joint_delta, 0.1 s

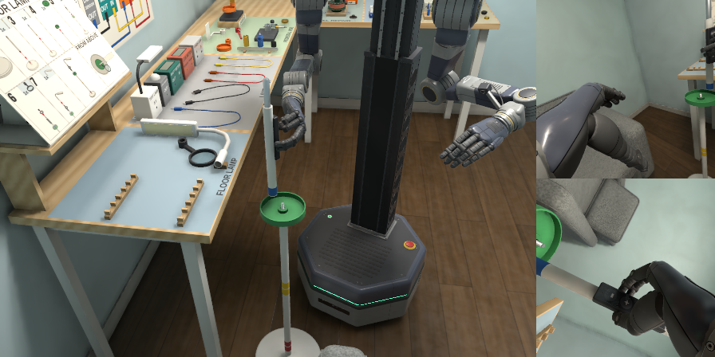R joints -30 -21 10 118 10 -19 -88, 463 -108 970, 93 -26 -25, 26 96 0, 28, tips 16 24 124, 24 67 126, 6 67 125, -10 38 59, -22 42 51. L joints 4 -22 61 111 92 -92 -56, 286 307 949, 40 -50 -77, -86 9 -50, 96, tips 15 12 123, 21 -106 124, 4 -106 125, -13 -107 122, -28 -104 102. Torso joints 632. Base. Camera 1308 442 1604, -66 -45 -60, -53 84 -5

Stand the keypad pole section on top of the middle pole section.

R520526459488460485519485t501530490i497483495m499486494r500501500l501500500 L500500500500500500499500 B500500500
